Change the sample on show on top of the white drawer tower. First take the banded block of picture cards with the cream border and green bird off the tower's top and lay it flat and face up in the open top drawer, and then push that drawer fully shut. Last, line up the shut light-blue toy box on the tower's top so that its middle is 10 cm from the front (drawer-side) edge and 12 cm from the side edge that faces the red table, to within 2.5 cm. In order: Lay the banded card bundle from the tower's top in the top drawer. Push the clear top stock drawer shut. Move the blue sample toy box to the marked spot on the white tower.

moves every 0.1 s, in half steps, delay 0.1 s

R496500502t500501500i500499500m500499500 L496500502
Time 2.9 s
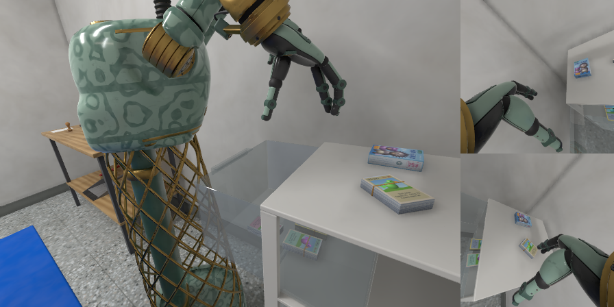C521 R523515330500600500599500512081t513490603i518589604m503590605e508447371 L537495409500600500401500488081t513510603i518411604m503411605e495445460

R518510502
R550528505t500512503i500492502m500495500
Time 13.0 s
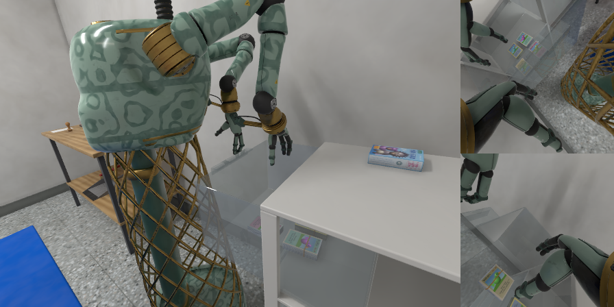C521 R529556399500600500562500578074t513496604i518583605m503583605e514456378 L488558432455582536435443550081t513510603i518411604m503411605e511477470

R497410501
R497452501
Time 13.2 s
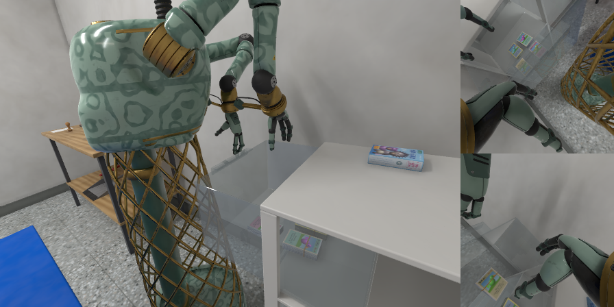C521 R529545399500600500562500579074t513496604i518583605m503583605e507446374 L488558432455582535435443550081t513510603i518411604m503411605e511477470

hold
hold
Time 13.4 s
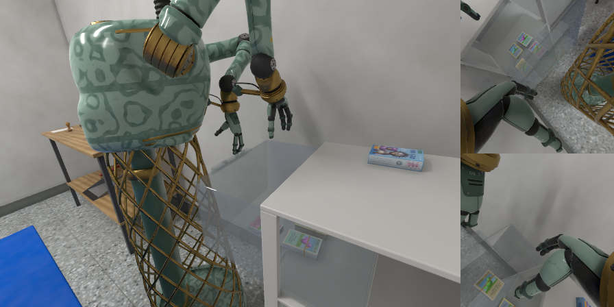C521 R528541399500600500562500579074t513496604i518583605m503583605e506445373 L488558432455582536435443550081t513510603i518411604m503411605e511477470

hold
L497500501
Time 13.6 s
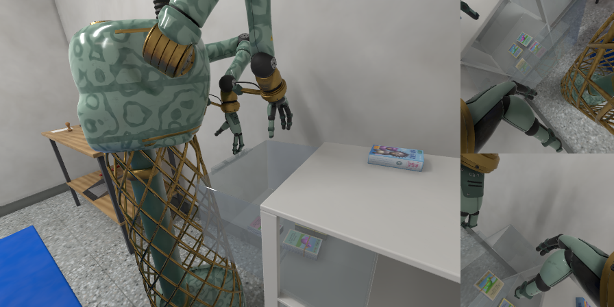C521 R529541399500600500562500579074t513496604i518583605m503583605e506445373 L488558432455582535435443550081t513510603i518411604m503411605e511477470

R498498499t500498500i500502500m500502500
R527496485499500497500t500493499i500507499m500507500 L506500492
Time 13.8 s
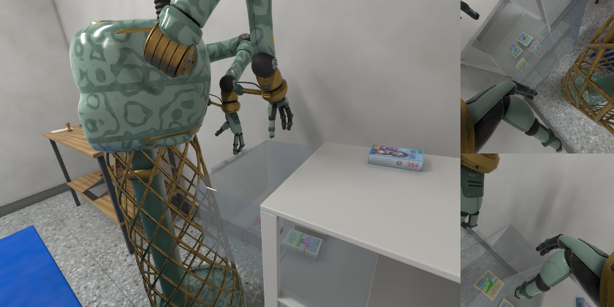C521 R529541399500600500562500579074t513496604i518583605m503583605e506445373 L488558432455582535435443550081t513510603i518411604m503411605e511477470

R564496466496500495500i500506499 L522500481
R585496453494500494500 L541502468494500494500
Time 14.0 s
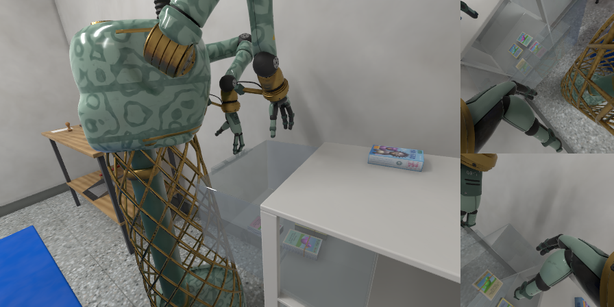C521 R533541397501600499562500579081t513492604i518588605m503587605e507446366 L490558431455582535435443550081t513510603i518411604m503411605e511477469

R588496451494500494500 L554506457489500488500
R588498451494500494500 L560508451486500481500
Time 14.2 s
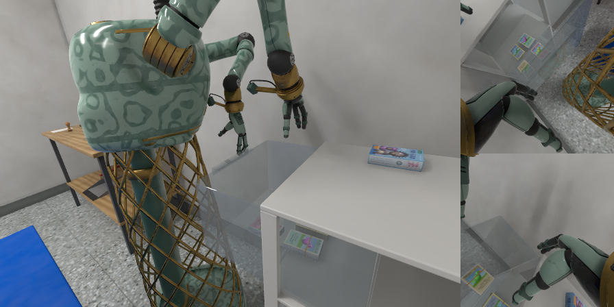C521 R543540392503600497561500579081t513490603i518589604m503589605e509450355 L495559427457584533434446552081t513510603i518411604m503414606e512477467

R590496450496500492500 L561506449486500481500m500496499
R590494445495502489500 L560506451486500481500m500495499
